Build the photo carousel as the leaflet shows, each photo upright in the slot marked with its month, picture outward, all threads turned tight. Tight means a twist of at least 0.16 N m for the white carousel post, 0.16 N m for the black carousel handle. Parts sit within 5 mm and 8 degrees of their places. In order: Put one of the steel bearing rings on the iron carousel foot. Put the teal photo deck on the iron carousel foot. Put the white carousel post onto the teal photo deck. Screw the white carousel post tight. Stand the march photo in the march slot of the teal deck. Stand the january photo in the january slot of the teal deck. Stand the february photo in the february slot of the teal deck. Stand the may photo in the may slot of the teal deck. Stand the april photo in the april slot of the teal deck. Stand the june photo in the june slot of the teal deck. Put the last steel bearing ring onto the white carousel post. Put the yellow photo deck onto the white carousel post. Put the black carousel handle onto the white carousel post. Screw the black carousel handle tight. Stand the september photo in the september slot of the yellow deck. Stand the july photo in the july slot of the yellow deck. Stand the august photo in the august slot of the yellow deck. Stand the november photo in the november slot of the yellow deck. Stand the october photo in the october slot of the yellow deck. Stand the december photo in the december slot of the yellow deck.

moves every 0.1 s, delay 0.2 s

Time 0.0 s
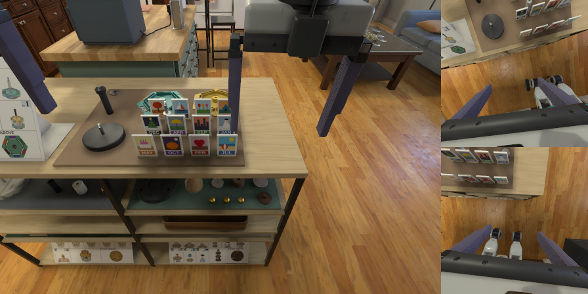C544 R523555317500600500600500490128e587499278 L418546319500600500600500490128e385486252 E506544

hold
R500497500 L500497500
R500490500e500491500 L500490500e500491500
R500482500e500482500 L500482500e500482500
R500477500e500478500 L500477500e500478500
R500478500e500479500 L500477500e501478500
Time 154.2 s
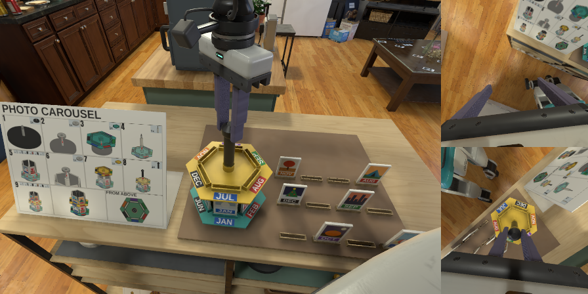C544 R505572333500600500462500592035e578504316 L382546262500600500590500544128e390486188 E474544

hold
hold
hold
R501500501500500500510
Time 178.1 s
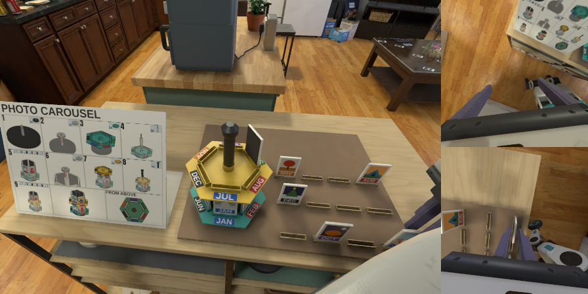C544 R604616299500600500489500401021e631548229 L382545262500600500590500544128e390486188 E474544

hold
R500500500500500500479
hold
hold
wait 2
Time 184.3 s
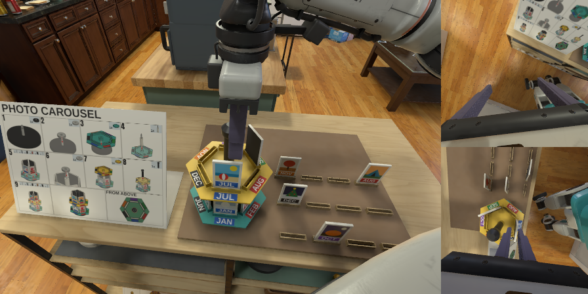C544 R514570320499600500489500401018e587524320 L382546262500600500590500544128e390486188 E474544

R550515514500500499503e544511474
R549517514
R549518513
R549519513
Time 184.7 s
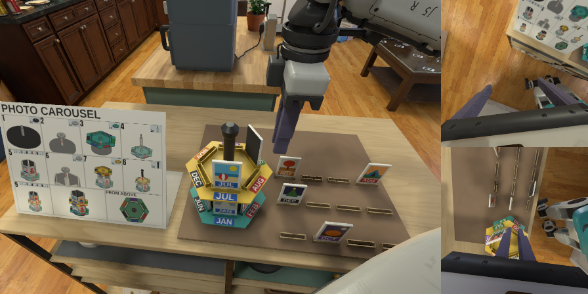C544 R534575326499600500489500401018e607530308 L382546262500600500590500544128e390486188 E474544

R548520513
R548521513
R548521514
R548521514
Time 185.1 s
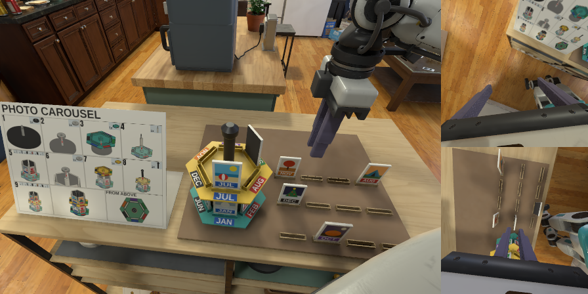C544 R558585332500600500489500401021e620535293 L382546262500600500590500544128e390486188 E474544

R548521513
R548521513
R548522513
R547522513e508502483
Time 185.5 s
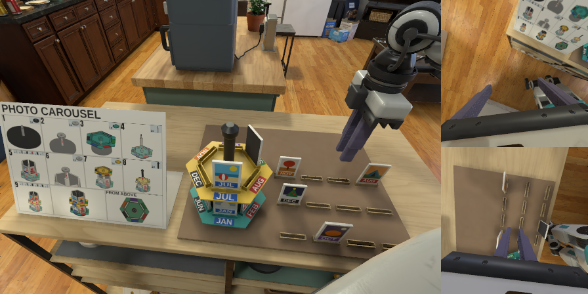C544 R577593338500600500489500401021e627536281 L382546262500600500590500544128e390486188 E474544

R546520513e506503487
R544519512e504501491
R538517511e503500495
R530513508e502500497
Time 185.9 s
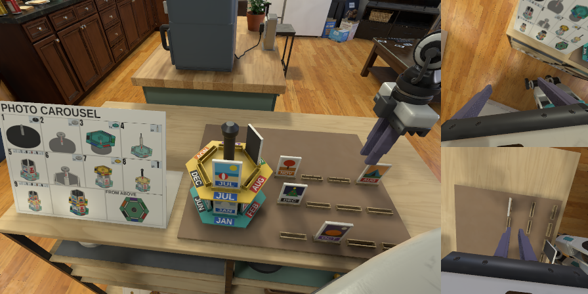C544 R598602343499600500489500401021e630536275 L382545262500600500590500544128e390486188 E474544

R519508505e501500499
R508503502e500500500
hold
hold
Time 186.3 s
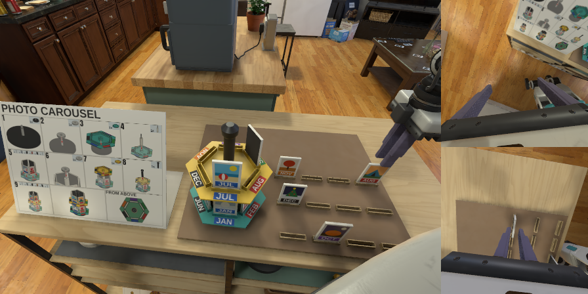C544 R609608346500600500489500401021e630536274 L382545262500600500590500544128e390486188 E474544

hold
hold
R499510501
R499519501
